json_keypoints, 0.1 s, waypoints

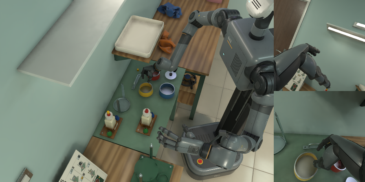R 495 -337 106, 22 20 -95, 45 -89 -8, 21, tips 17 20 123, 26 70 125, 6 44 75, -13 40 67. L 525 331 609, 32 -89 -31, -91 -20 -36, 96, tips 17 13 122, 29 -106 124, 6 -107 125, -18 -107 121. Base. Camera 733 793 1564, -9 -58 -81, -98 19 -3
{"right": {"points": [468.0, -361.6, 220.8, 485.8, -319.1, 108.1, 504.2, -355.5, 104.7], "thumb": [16.9, 19.7, 123.3], "index": [25.6, 70.2, 124.6], "middle": [5.6, 44.1, 74.6], "ring": [-13.1, 40.1, 66.7]}, "left": {"points": [486.4, 438.2, 646.2, 472.0, 319.2, 587.8, 577.8, 342.6, 629.4], "thumb": [16.8, 12.6, 122.0], "index": [29.1, -105.9, 123.5], "middle": [5.6, -106.9, 124.6], "ring": [-18.0, -107.0, 121.0]}, "base": [0.0, 0.0, 0.000]}

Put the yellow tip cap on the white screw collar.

{"right": {"points": [449.4, -436.1, 201.8, 478.1, -393.9, 91.2, 493.7, -433.0, 88.4], "thumb": [17.2, 19.5, 123.1], "index": [26.0, 72.4, 125.1], "middle": [5.6, 44.6, 75.0], "ring": [-13.1, 40.2, 67.4]}, "left": {"points": [486.7, 439.0, 645.6, 472.4, 320.0, 587.3, 578.2, 343.5, 628.9]}, "base": [-0.1, 0.0, 0.001]}
